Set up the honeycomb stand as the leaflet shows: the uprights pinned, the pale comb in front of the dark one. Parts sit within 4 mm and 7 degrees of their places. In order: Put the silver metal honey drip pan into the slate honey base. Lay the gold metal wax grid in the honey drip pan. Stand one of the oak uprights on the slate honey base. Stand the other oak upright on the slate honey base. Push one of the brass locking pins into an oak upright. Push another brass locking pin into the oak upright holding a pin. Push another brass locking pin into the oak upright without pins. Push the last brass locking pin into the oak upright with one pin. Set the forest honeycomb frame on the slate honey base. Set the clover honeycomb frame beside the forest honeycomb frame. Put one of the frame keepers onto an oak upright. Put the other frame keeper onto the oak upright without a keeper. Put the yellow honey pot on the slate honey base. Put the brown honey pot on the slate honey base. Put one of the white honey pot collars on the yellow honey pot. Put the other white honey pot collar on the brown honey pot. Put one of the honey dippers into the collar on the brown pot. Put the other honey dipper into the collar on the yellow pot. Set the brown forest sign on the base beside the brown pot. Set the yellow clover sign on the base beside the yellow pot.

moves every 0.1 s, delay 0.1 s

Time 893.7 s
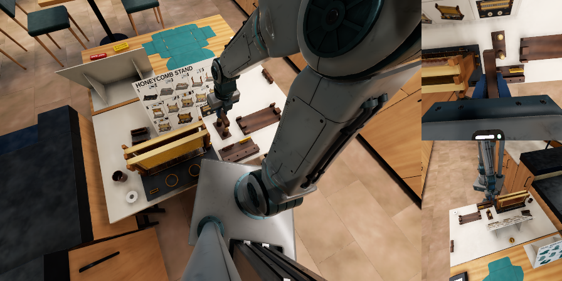C566 R507642345501600500591499541020e532520289 E508566

R463491482
R472499486
R486507493
R495510498
R500507500
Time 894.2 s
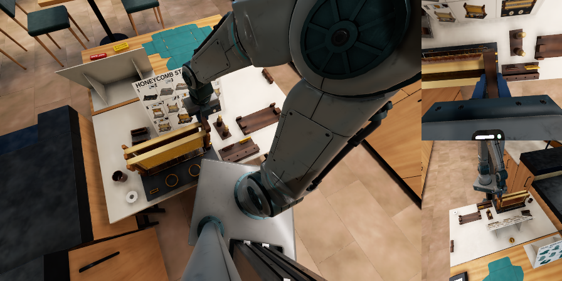C566 R490638337501600500591500541020e529519286 E508566

hold
hold
hold
hold
R501501499
R502502497
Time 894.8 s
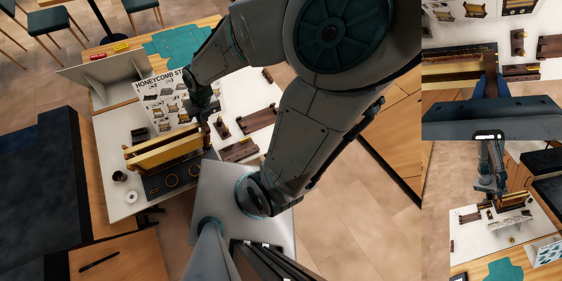C566 R490641336500600500591500542020e528520288 E508566

R503502496
R503502496
R502503496
R501505498
R501506500
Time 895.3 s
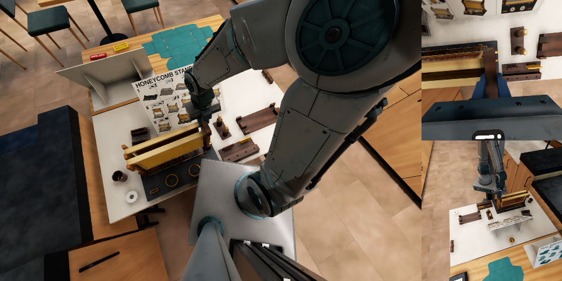C566 R491642335500600500591500541020e528519287 E508566

R501506501
R500506500
R500506500
R500506500
R500505500
